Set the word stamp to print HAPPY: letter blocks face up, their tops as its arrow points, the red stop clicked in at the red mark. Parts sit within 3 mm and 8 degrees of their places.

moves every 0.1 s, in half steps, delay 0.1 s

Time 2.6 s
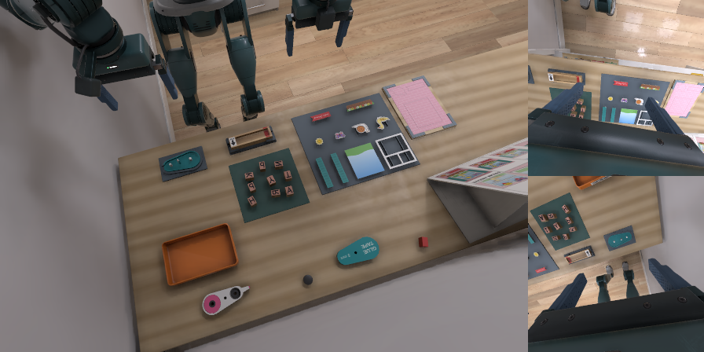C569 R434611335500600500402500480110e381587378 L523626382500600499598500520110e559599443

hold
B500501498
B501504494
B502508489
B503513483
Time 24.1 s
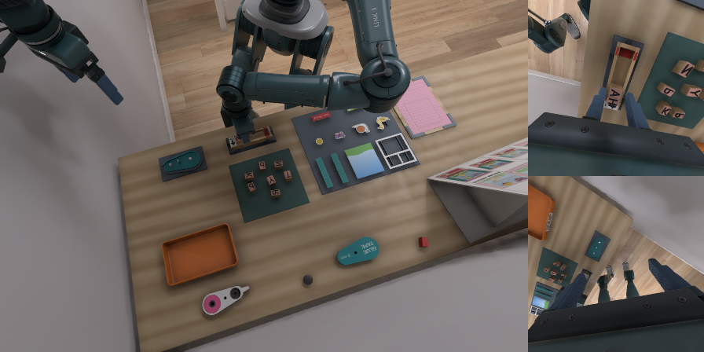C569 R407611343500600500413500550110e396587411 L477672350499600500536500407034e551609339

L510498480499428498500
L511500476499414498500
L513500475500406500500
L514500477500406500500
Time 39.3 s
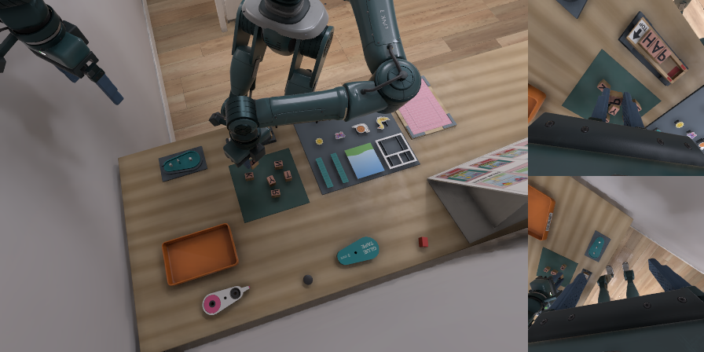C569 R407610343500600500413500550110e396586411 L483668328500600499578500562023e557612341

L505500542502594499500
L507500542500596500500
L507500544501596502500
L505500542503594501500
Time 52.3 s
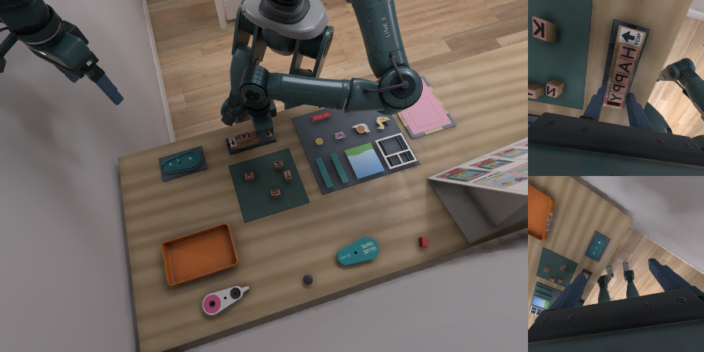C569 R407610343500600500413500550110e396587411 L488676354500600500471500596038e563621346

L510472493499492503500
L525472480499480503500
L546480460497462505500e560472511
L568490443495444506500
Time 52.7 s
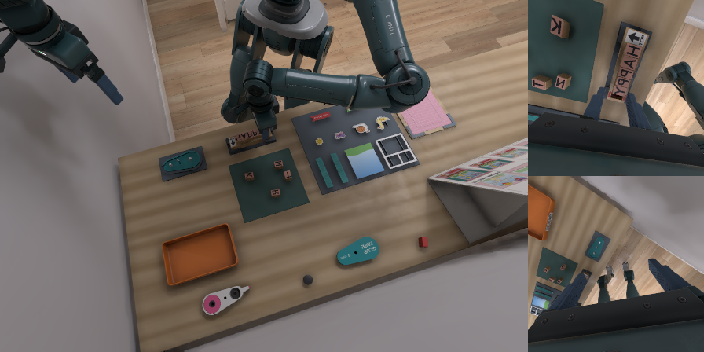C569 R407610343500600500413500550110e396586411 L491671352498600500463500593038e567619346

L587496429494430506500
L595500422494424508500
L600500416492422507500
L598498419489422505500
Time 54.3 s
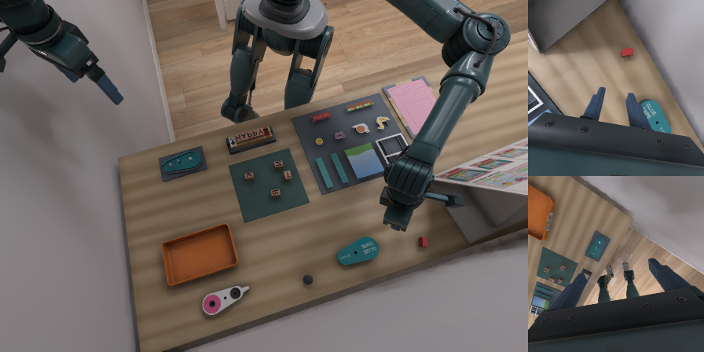C569 R407610343500600500413500550110e396586411 L578669285529595486457500410038e596605359

L546508467498462492500
L524514482499482496500
L508518491499494498500
L499516498
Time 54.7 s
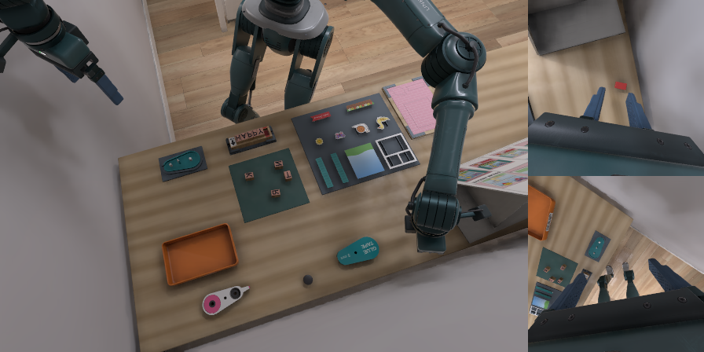C569 R407611343500600500413500550110e396587411 L589671277536593495487500401038e587609352

hold
hold
L500500500
hold
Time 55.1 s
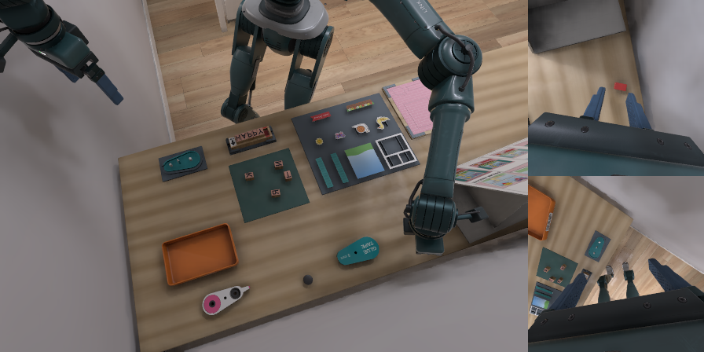C569 R407610343500600500413500550110e396586411 L589673277537593495488500401038e586609352

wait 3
L501500497
L505500496
L506500494
L510500491
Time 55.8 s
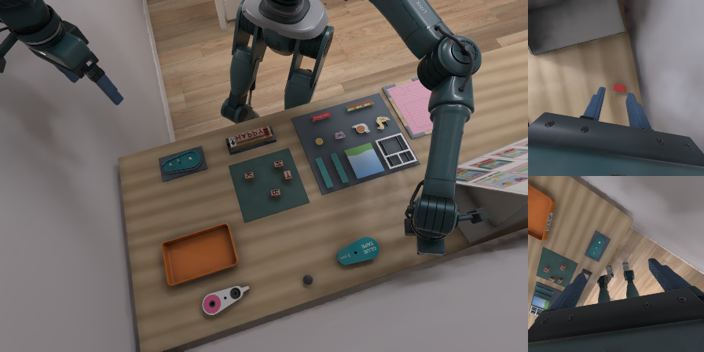C569 R407610343500600500413500550110e396586411 L590673277537593495488500401038e586609352

L510506491
L508512493
L505522496
L501528497
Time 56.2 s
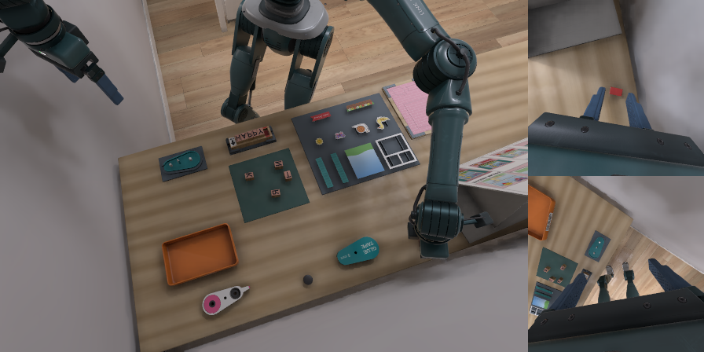C569 R407610343500600500413500550110e396587411 L592675275537593495488500401038e584610351

L500524500
L500514500
hold
L500502500
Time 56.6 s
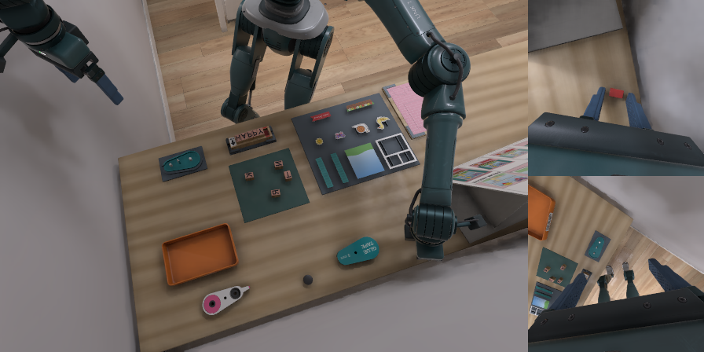C569 R407611343500600500413500550110e396587411 L592679275537593495488500401038e582612350

L500502500500498500476
hold
hold
hold
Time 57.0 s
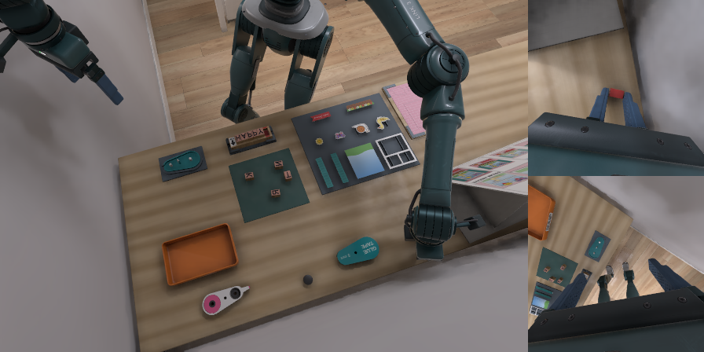C569 R407611343500600500413500550110e396587411 L592680275537593496488500401024e581612350

hold
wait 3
L500492500
L500484500
L497468503500504500500
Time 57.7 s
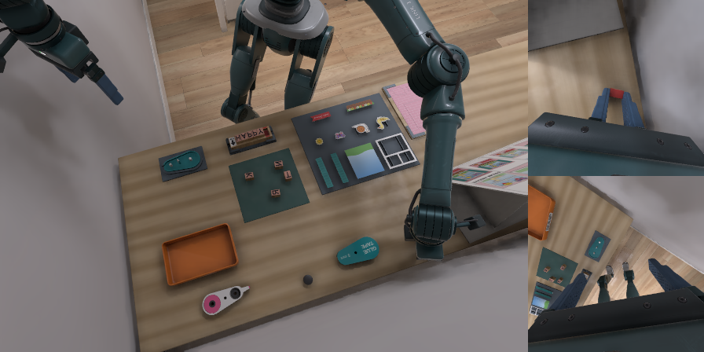C569 R407611343500600500413500550110e396587411 L592679275537593496488500401023e582612350

L492456507500508500500
L473450521500522500500
L453452536500540500500
L433468554502556499500
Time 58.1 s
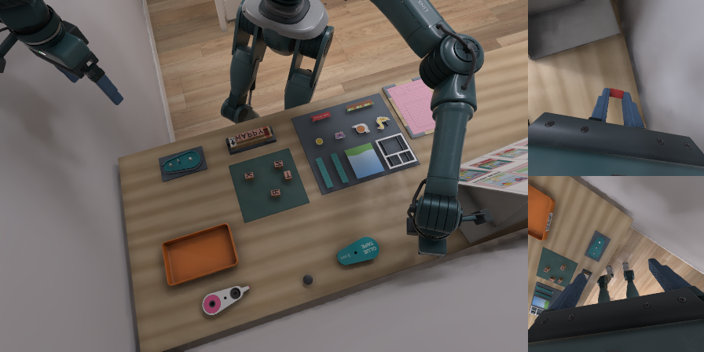C569 R407611343500600500413500550110e396586411 L590671276537593493483500401023e588608353

L417486568503568501500
L404496576503576501500
L399502580503580501500
L397504580503582501500
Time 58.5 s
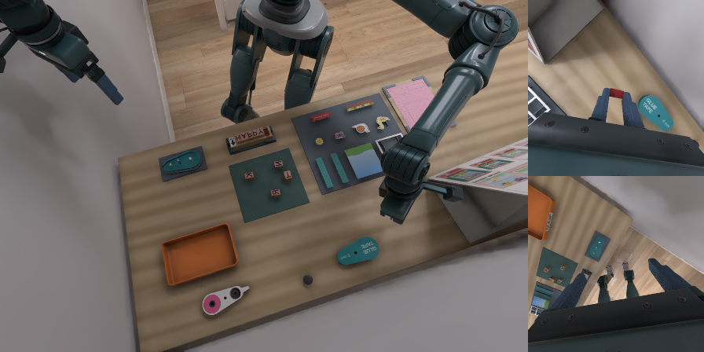C569 R407611343500600500413500550110e396586411 L572665290529592475436500423023e601602363

L397502580503582501500
L394502583503582501500
L396502583501580502500
L396502583501582502500
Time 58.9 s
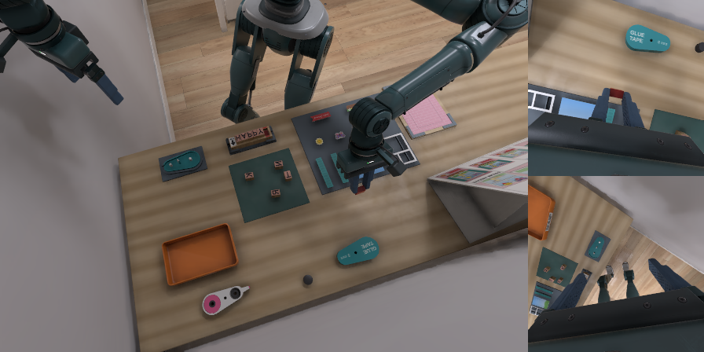C569 R407610343500600500413500550110e396586411 L549665308510593463403501475023e606598368

L398502582501582502500
L395502587503582501500
L395502587502580499500
L396502589500580500500e471528469
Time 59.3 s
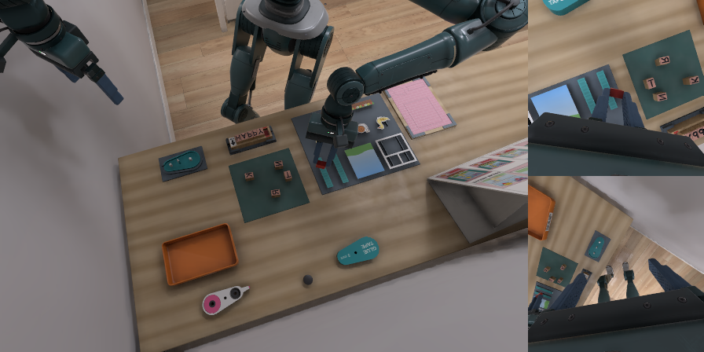C569 R407610343500600500413500550110e396586411 L530665324489592463404500528023e605600367

L402502587501578502500e464528465
L407498584501576502500e453532462
L412500580503572501500
L435506560503554501500
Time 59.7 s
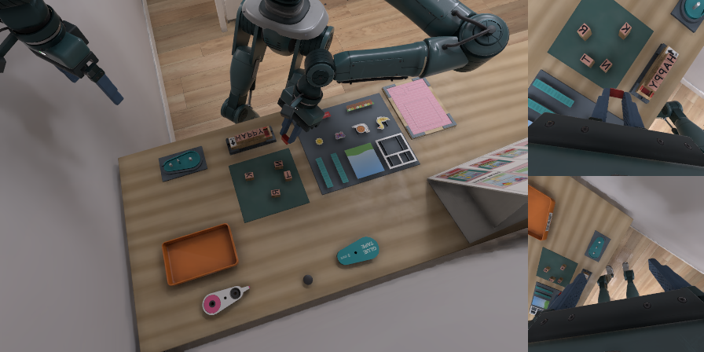C569 R407610343500600500413500550110e396587411 L505665346469593478444501583023e596607360

L458514538501534502500
L477522522500518500500
L494526506500506500500
L500520500
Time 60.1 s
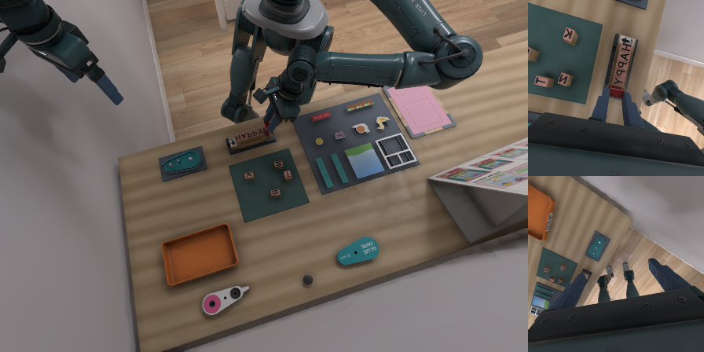C569 R407610343500600500413500550110e396587411 L494668356464593489470500595023e589613355

L500512500
hold
hold
hold
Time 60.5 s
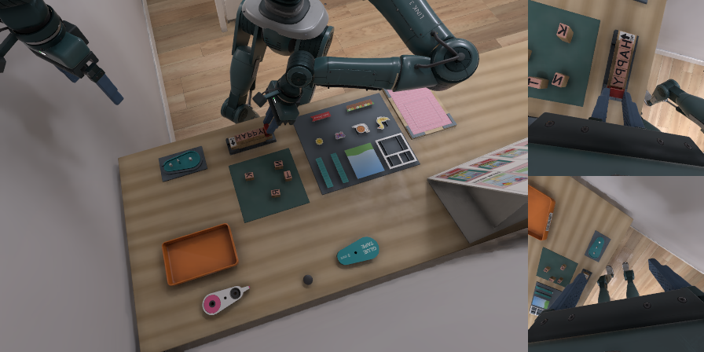C569 R407611343500600500413500550110e396587411 L494671356464592489470500596023e589614355

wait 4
L499500498
L497500499
L496502499
L496506499
L498510501
L500512500
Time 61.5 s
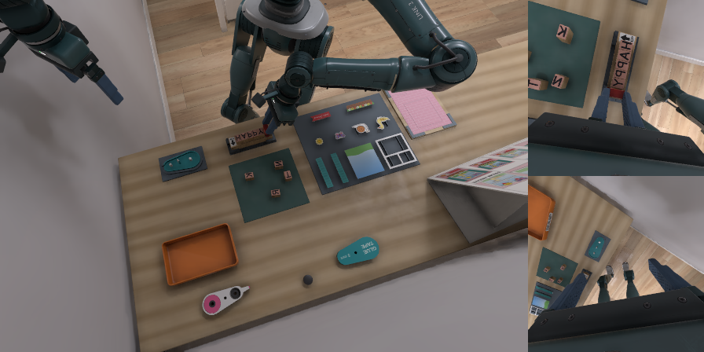C569 R407610343500600500413500550110e396587411 L493672356464592489470500596023e588615355

L500514500
L500516500
L500514500
L500512500
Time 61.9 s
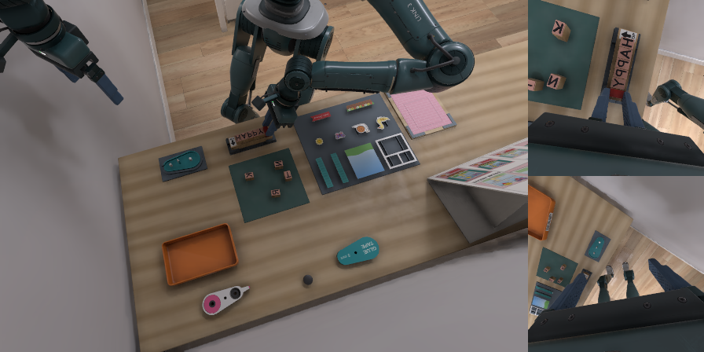C569 R407610343500600500413500550110e396587411 L493675356464593489470500596023e588616355

L500512500
L500512500
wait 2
L500508500
L500504500
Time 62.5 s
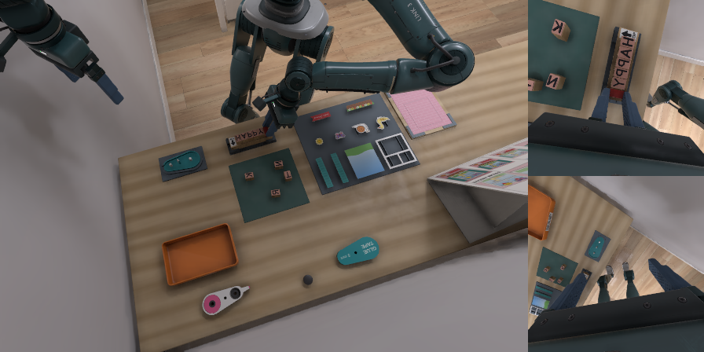C569 R407610343500600500413500550110e396587411 L493675356463592488470500596023e588616356

L500500500
L500496500
hold
hold
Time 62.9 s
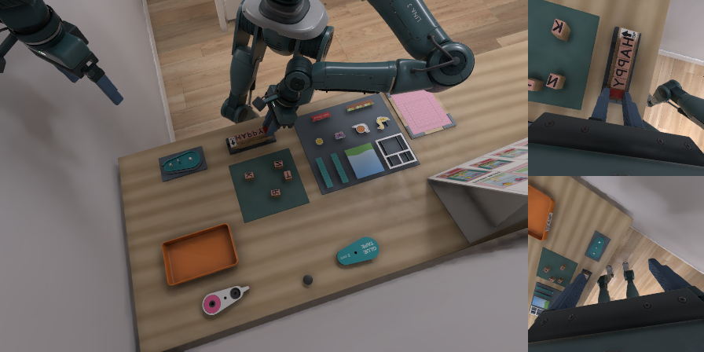C569 R407611343500600500413500550110e396587411 L493675356464592489470500596023e588616355

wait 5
L500502500
L500506500
L500510500
L500514500500500500500
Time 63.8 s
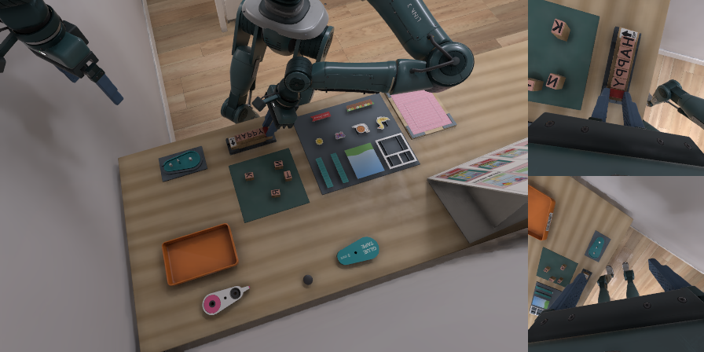C569 R407610343500600500413500550110e396586411 L493675356464592489470500596023e588616355

L500518500
L500520500
hold
hold
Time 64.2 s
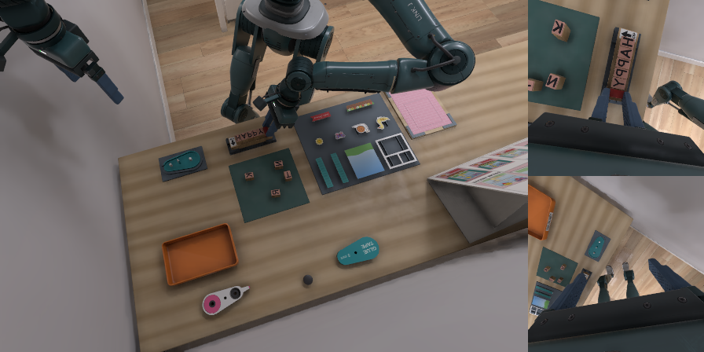C569 R407610343500600500413500550110e396586411 L493675356462592488471501596023e588616356

hold
L500514500
L500510500
L500502500
L500494500
L500492500
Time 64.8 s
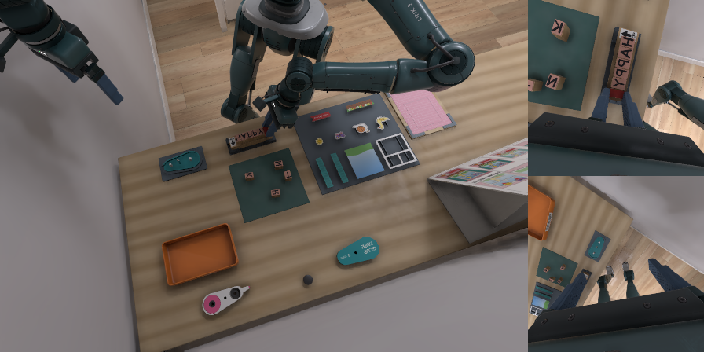C569 R407611343500600500413500550110e396587411 L493675356463592488471500596023e588616356

L500492500
L500496500
hold
hold
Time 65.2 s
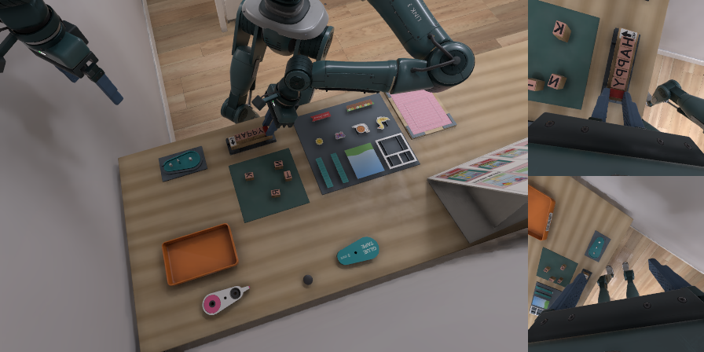C569 R407610343500600500413500550110e396586411 L493674356464592489470500596023e588616355

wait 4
R503502501502502499460 L500502500
R509506501503506497460
R526518504510512493460e508496493 L500504500
R545530509517522488460e513500489 L500506500
R569546512522530485466e519514486
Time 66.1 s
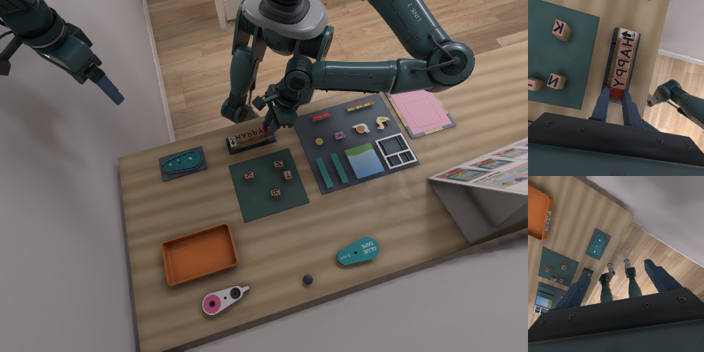C569 R410612344503600504416500554092e397586410 L493674356464592489470500596023e588616355

R588560512527536479500e521518485 L500502500
R598570513526538475500e512518492
R605576513525540471500e506522494 Le500502500
R609580512524542469500e505544496 Le499494496
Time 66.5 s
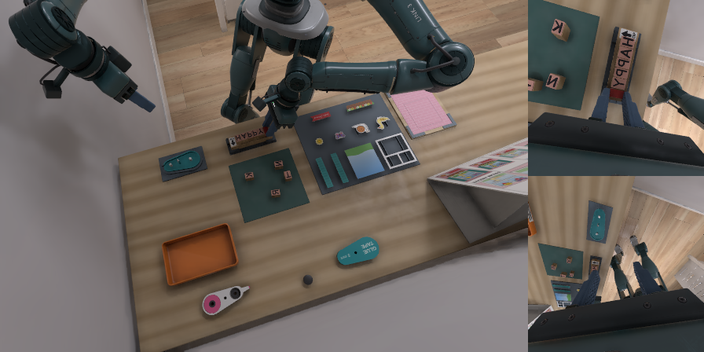C569 R428625346520596519432500574057e401589407 L493675356463592489471500596023e588616356

R610578510521540468500e506564500
R610578510517538467500e504578505
R607576508512534471500e507584508
R600578506507526477500
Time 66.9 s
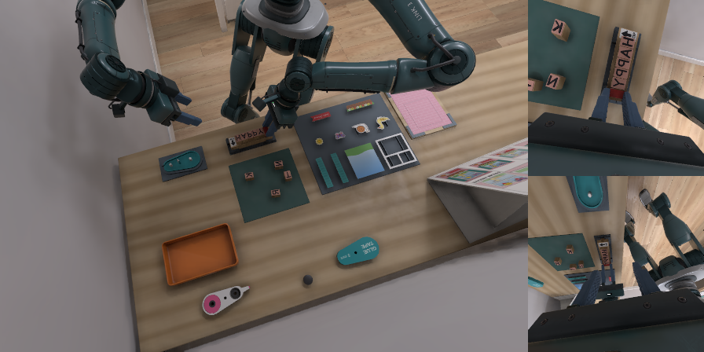C569 R451642348548585523457499590058e402602407 L493675356463592489471500596023e588615355

R590576505503516484500
R573574504501508491500
R551566503
R530552503
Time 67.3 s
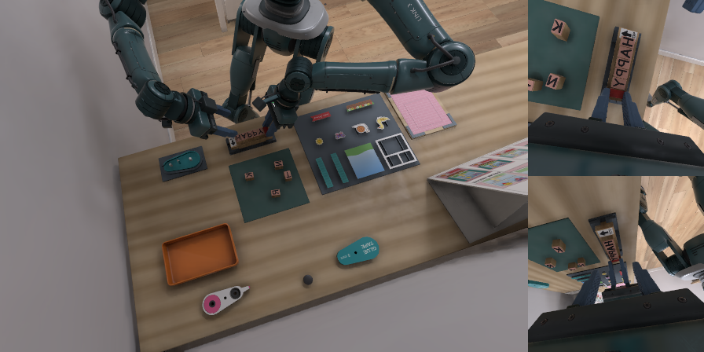C569 R469657350560577520470500595058e407617407 L493675356463592489470500596023e588615355

R513538502
R504520499
R500510500500502500500
hold
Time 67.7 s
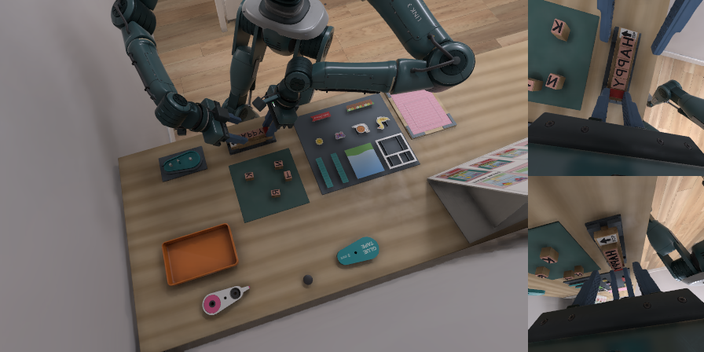C569 R475668350561577519470500595058e410621407 L493675356463592489470500596023e588615355

hold
hold
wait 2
R502504499
R506512500
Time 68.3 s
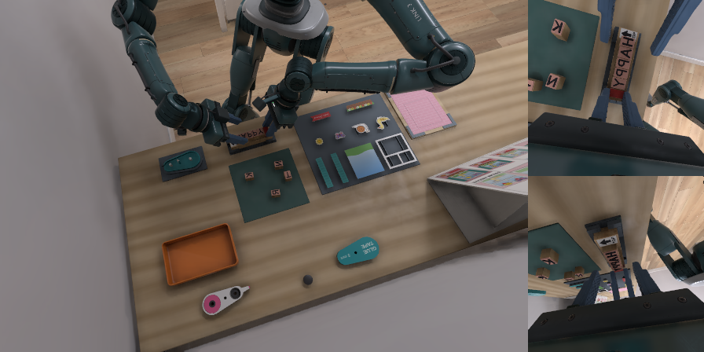C569 R475668350561577519471500596058e410621408 L493675356463592489470500596023e588615355

R511524501
R513534502
R513538502
R509536501
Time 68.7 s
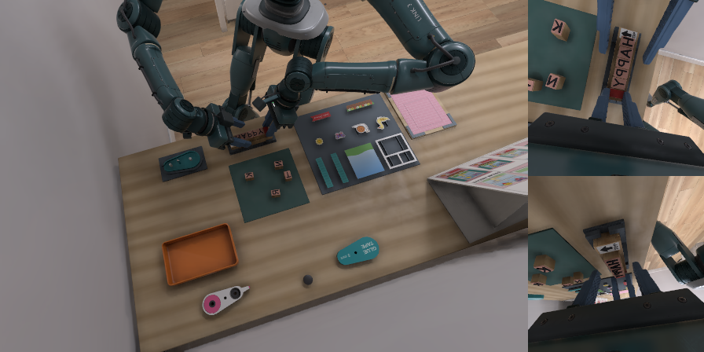C569 R477674351561577519471500596058e412624408 L493675356463592489470500596023e588615355

R503528501
R502516499
hold
hold
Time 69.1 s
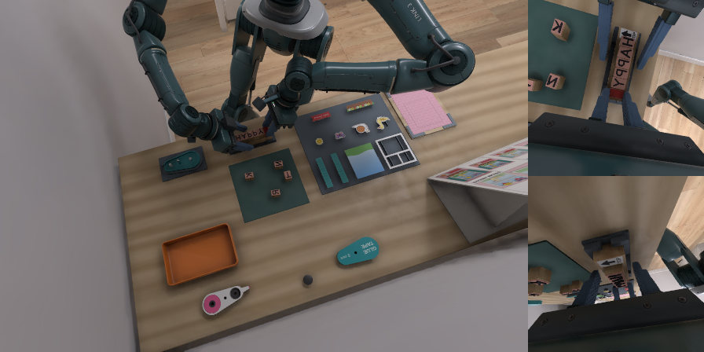C569 R478679350561577519471500596058e414626408 L493675356463592489470500596023e588615355

R498500501500500500469
hold
R500500500
hold
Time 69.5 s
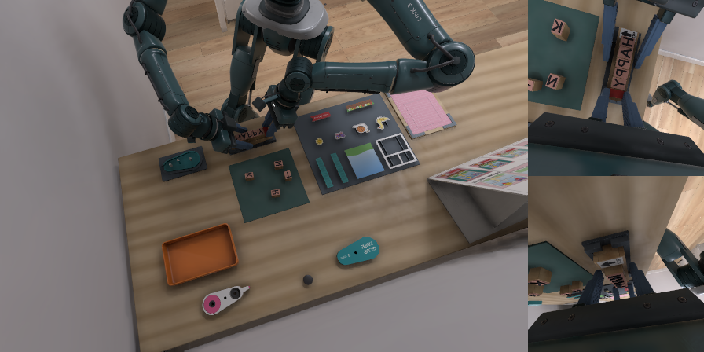C569 R478679351561577519471500596042e414626408 L493675356463592489470500596023e588615355

hold
hold
hold
R502502499
R502504499
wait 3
L500498500
hold
R504506499 L500496500
hold
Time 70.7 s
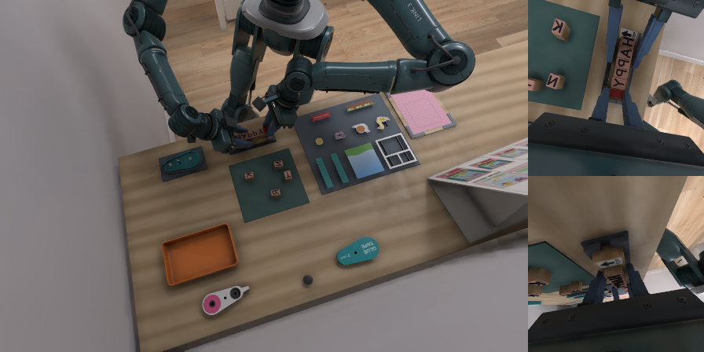C569 R478679351561577519471500596036e414627408 L493675356463592488470500596023e588615355

R502506499
hold
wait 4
L500496500
L500490500
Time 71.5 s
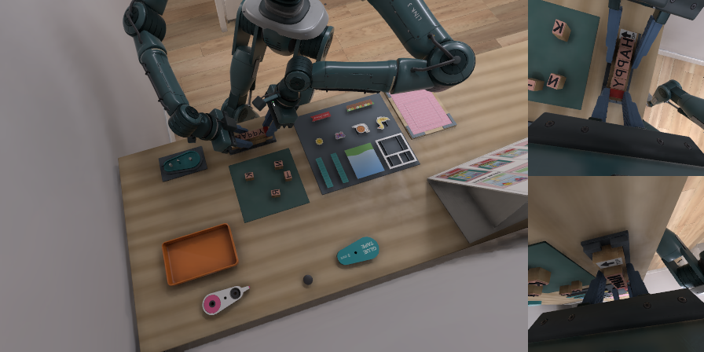C569 R478679351561577519471500596036e415627408 L493674356464592489470500596023e588615355

L500484500
L500482500
L500486500
L500494500
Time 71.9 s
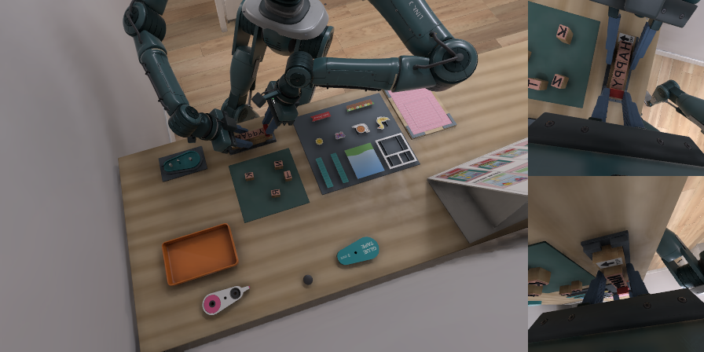C569 R478679351561577519471500596036e415627408 L493671356463592489470500596023e588614355

hold
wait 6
L499500498
L501500497
L501504497
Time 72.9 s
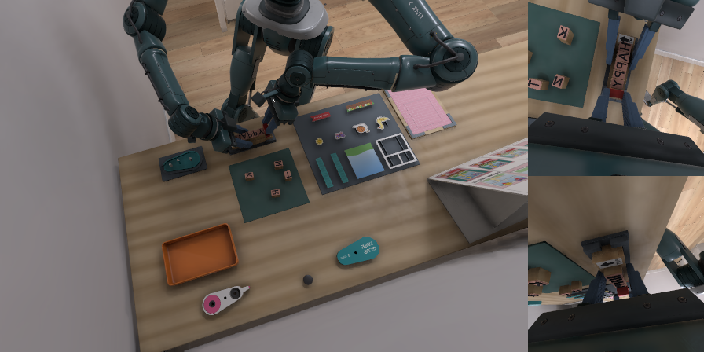C569 R478679351561577519471500596036e415627408 L493671356463592489471500596023e588614355

L501506497
L500510500
L500514500
L500516500
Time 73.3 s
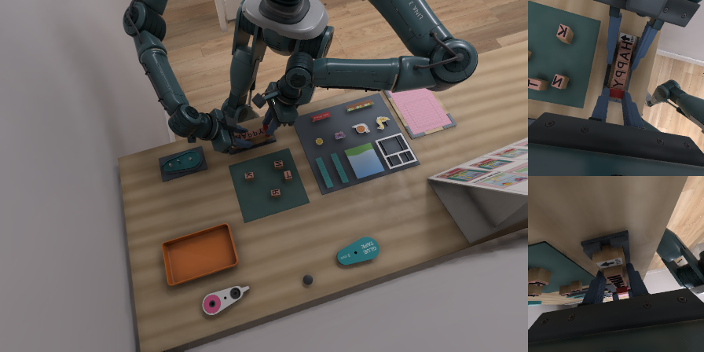C569 R478679351561577519471500596036e415627408 L493672356463592489471500596023e588614355

L500516500
L500516500
L500514500
L502510499
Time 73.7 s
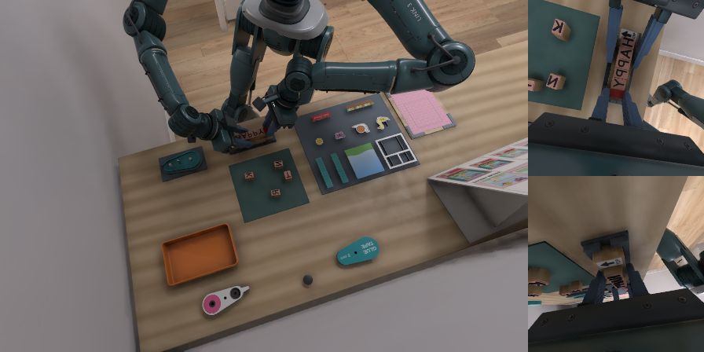C569 R478679351561577519471500596036e415627408 L493675356463592488471500596023e588616355

hold
hold
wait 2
R502504499500500500520
hold
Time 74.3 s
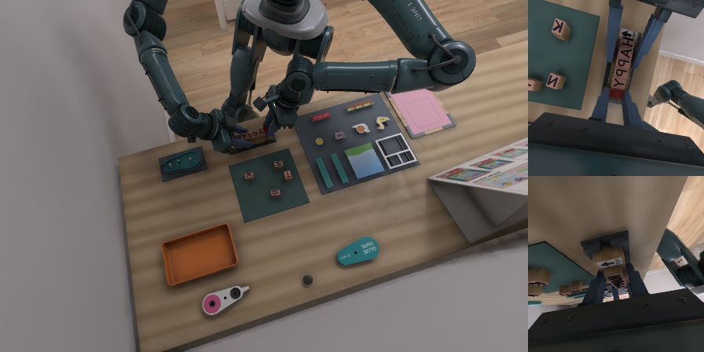C569 R478679351561577519471500596036e415627408 L493675356463592488471500596023e588616356

hold
hold
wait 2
R499498498
R499492498
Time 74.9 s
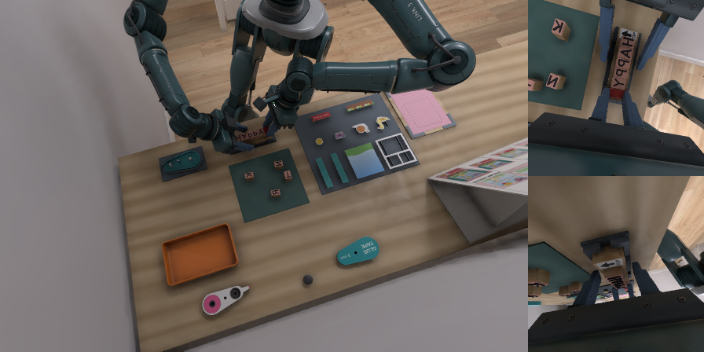C569 R478680351561577519471500596056e415627408 L493675356463592488471500596023e588616356

R493474498
R483452499e477474499
R465434494e466462500 L500506500
R443424491 L500502500
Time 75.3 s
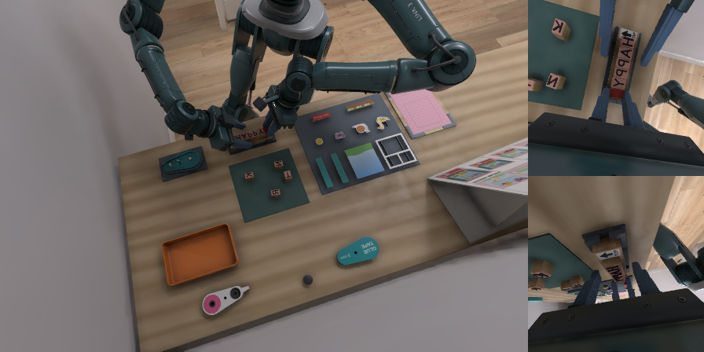C569 R477674351561577519471500596056e412624408 L493675356463592488471500596023e588615356

R428422491 L500498500
R417424490 L500494500
R422442491 L500494500
R432466492
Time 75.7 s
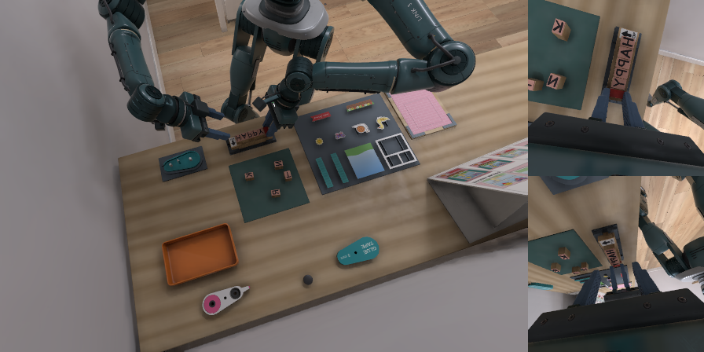C569 R462657349561577519471500596056e404615409 L493675356463592489470500596023e588615355

R452486494
R474496498
R491500499
R497502499
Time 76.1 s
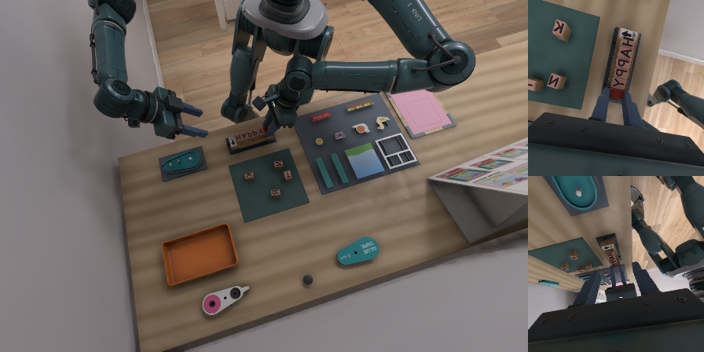C569 R451652347561577519471500596056e401612410 L493674356464592489470500596023e588615355

hold
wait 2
L500502500
L500504500
L500504500
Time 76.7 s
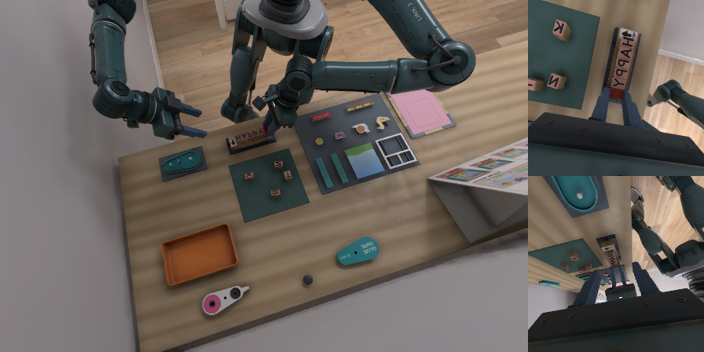C569 R451652347561577519471500596056e401612410 L493674356464592489470500596023e588615355

L500504500500500500521
L500504500
hold
hold
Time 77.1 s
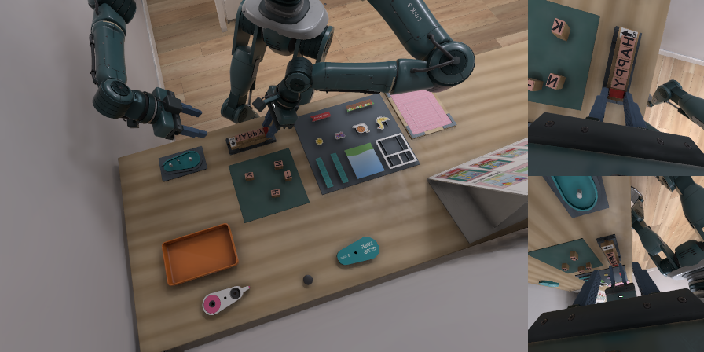C569 R451652347561577519471500596056e401612410 L493675356463592489470500596033e588616355

hold
hold
hold
L500494500
L500484500
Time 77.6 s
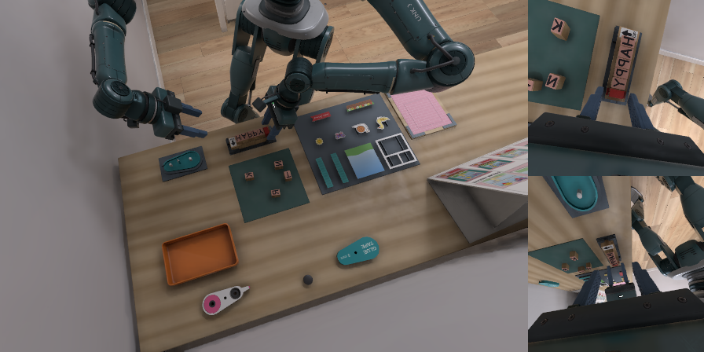C569 R451652347561577519471500596056e401612410 L493675356464592489471500596044e588616355

L500466500
L500446500
L499434498
L500428500
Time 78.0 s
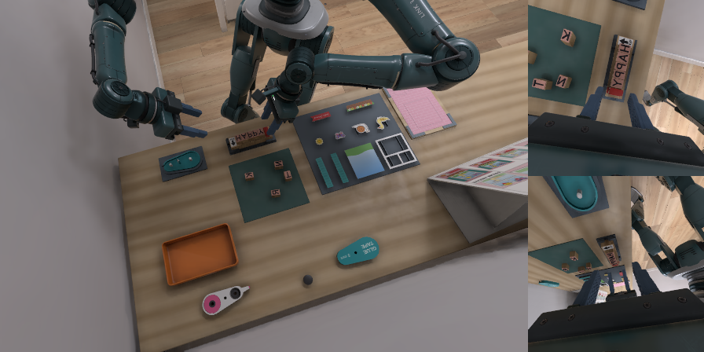C569 R451652347561577519471500596056e401612410 L493666356463592489471500596044e588613355

L500430500
L499440498
L498460501
L498480501
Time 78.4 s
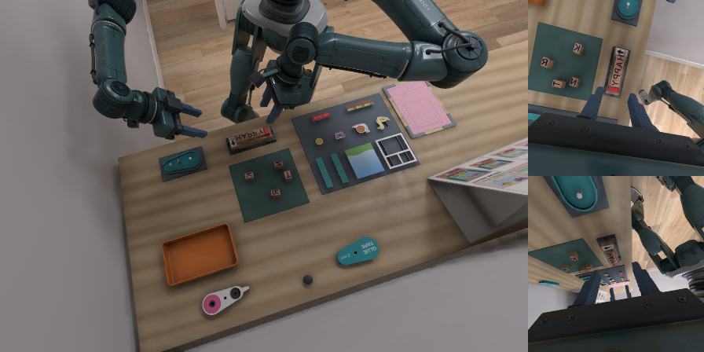C569 R451652347561577519471500596056e401612410 L493652355463592488470500596044e588608353

L500492500
hold
hold
hold
